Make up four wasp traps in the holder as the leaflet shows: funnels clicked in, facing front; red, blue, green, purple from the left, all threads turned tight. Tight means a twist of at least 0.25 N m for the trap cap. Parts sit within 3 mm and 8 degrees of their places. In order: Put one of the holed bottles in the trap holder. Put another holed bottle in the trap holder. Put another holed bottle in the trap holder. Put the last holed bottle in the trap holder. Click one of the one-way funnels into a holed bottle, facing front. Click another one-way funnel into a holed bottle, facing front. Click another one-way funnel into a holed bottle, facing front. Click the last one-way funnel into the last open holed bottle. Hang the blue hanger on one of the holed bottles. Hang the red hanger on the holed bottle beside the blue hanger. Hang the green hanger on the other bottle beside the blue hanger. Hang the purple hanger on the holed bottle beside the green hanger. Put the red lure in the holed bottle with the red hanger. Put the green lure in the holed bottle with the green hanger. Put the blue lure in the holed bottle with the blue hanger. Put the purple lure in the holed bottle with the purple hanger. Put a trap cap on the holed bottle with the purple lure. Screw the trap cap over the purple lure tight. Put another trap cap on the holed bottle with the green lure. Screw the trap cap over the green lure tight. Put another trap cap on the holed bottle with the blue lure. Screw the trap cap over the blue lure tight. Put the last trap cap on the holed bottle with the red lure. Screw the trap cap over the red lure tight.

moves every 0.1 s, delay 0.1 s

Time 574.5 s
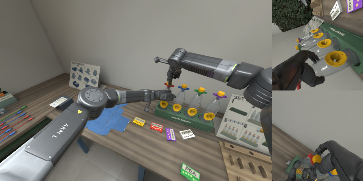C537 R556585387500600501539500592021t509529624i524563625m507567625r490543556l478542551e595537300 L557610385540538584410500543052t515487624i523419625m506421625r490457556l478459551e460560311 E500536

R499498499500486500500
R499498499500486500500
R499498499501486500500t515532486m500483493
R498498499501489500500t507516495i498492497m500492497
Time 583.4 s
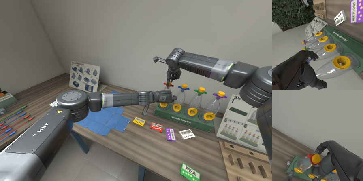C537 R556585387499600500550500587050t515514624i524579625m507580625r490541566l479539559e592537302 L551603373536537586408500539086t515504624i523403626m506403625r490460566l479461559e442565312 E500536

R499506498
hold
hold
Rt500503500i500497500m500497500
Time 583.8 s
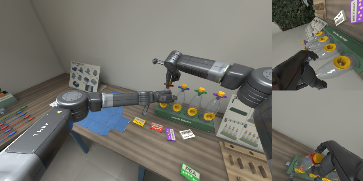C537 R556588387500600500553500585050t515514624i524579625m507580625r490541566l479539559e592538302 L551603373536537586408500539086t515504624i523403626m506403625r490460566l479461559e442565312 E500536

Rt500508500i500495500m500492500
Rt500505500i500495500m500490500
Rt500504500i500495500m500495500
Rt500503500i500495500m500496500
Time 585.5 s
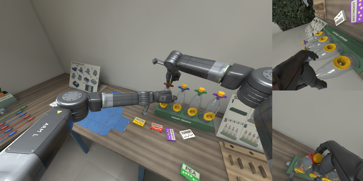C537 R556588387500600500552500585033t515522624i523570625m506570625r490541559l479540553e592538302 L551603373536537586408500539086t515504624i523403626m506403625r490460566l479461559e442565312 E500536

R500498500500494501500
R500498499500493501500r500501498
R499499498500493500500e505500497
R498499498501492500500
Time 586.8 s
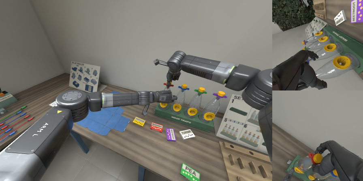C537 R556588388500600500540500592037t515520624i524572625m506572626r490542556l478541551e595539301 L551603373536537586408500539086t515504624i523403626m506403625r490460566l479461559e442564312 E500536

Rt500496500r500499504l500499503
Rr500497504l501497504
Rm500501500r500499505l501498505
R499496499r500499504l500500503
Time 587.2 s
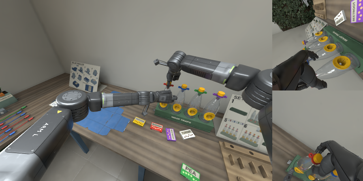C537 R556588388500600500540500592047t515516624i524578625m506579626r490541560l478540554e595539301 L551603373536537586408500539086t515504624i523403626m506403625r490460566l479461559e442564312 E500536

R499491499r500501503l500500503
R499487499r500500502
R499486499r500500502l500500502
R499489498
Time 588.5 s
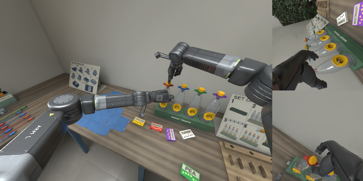C537 R557577387499600500540500592048t515516624i524578625m506579626r490540566l479539559e593535300 L542599370529541586405506529086t515504624i523403626m506403625r490460566l479461559e434568311 E500536

R528470464500495500500 L447477482490483492500
R535474458500494500500 L450477482490483492500
R537477455500494500500 L449478483489482492500e461502485
R536477454500493500500 L449478483489483492500
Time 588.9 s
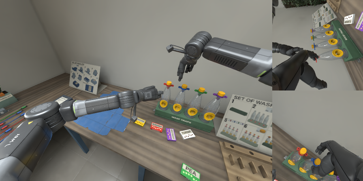C537 R568566374500600501534499594048t515515624i524578625m506579626r490540566l479539559e606531291 L522591364515551585402519506086t515504624i523403626m506403625r490460566l479461559e417574306 E500536

R535476454499493500500e536500459 L446477484489483492500
R534476455499493500500 L446477483489483492500
R534476455499494500500 L446477483489483492500
R535477455500494500500 L447478483489483492500
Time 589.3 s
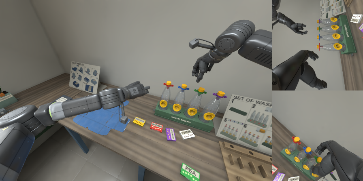C537 R581558358500600501525500597048t515515624i524578625m506579626r490540566l479539559e621531275 L502584357503561579406529481086t515504624i523403626m506403625r490460566l479461559e403572299 E500536

R536477454500493500500 L448478484489483492500
R535476454500493499500 L448478484489482492500
R535476455499493499500 L447477484489482492500e471481477
R534476455499494500500 L446477484489483493500
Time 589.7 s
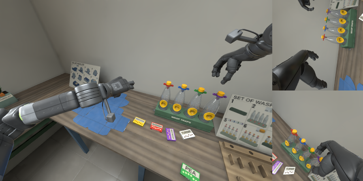C537 R595550341500600501517499599048t515515624i524578625m506579626r490540566l479539559e631536260 L482576351493572569416534457086t515504624i523403626m506403625r490460566l479461559e391569292 E500536

R535476455499494500500 L446477484489483492500
R532478457500494500500 L447478484489483492500
R522485471 L446477484489483492500
L446478485488483493500
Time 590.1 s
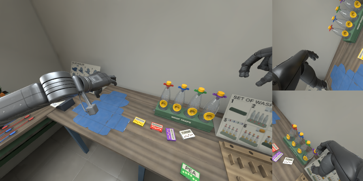C537 R608541325500600501509499600048t515515624i524578625m506579626r490540566l479539559e636542248 L461568345488582556432534435086t515504624i523403626m506403625r490460566l479461559e380562281 E500536

L446478486488483493500
L446479486489483492500
L446479486489483492500
L446479485489483492500
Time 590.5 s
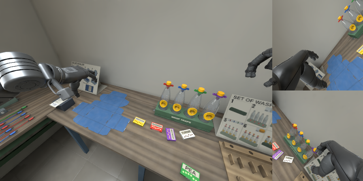C537 R609541323500600501508499600048t515515624i524578625m506579626r490540566l479539559e636543246 L441560338486590540452529417086t515504624i523403626m506403625r490460566l479461559e373557269 E500536

R500499499e500500500 L446478485489483493500e488489472
Re500498498 L447478484489484493500
L446478485489483493500
L446479485489483492500
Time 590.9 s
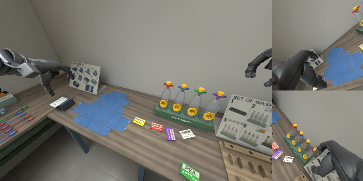C537 R610541323500600501508499600048t515515624i524578625m506579626r490540566l479539559e636542246 L421553332488596524474520406086t515504624i523403626m506403625r490460566l479461559e368553258 E500536

L445479486489483492500
L446479486489484492500
L446479485489484493500
L450481486490484494500
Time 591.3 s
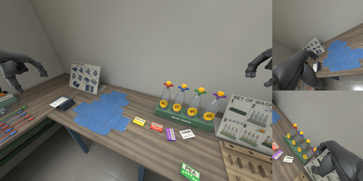C537 R610541323500600501508499600048t515515624i524578625m506579626r490540566l479539559e636542246 L401545326496600508497508400086t515504624i523403626m506403625r490460566l479461559e366551252 E500536

L467487490493489496500
L486494496
hold
hold
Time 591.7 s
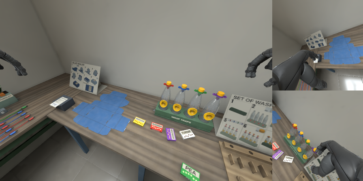C537 R610541323500600501508499600048t515515624i524578625m506579626r490540566l479539559e637542246 L390541322501600500510500400086t515504624i523403626m506403625r490460566l479461559e366550252 E500536

hold
L500500501
hold
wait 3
R501500502 L501500502
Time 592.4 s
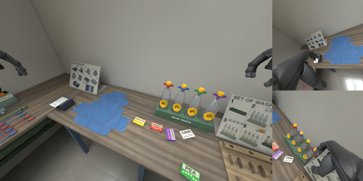C537 R610541323500600501508499600048t515515624i524578625m506579626r490540566l479539559e636542246 L390541322500600500509500400086t515504624i523403626m506403625r490460566l479461559e366550252 E500536

hold
R501500502
L500499501
hold
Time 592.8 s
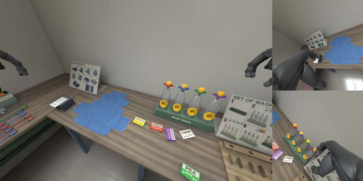C537 R610541324500600501508499600048t515515624i524578625m506579626r490540566l479539559e636542246 L390541323500600500509500400086t515504624i523403626m506403625r490460566l479461559e366550253 E500536

hold
hold
hold
hold
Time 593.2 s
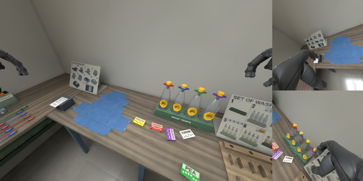C537 R610541324500600501508499600048t515515624i524578625m506579626r490540566l479539559e636542246 L390541323500600500509500400086t515504624i523403626m506403625r490460566l479461559e366550253 E500536

hold
hold
hold
hold
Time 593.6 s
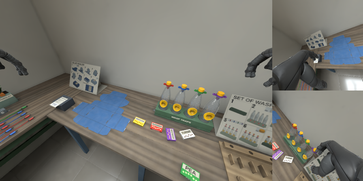C537 R610541324500600501508499600048t515515624i524578625m506579626r490540566l479539559e636542246 L390541323500600500509500400086t515504624i523403626m506403625r490460566l479461559e366550253 E500536

done
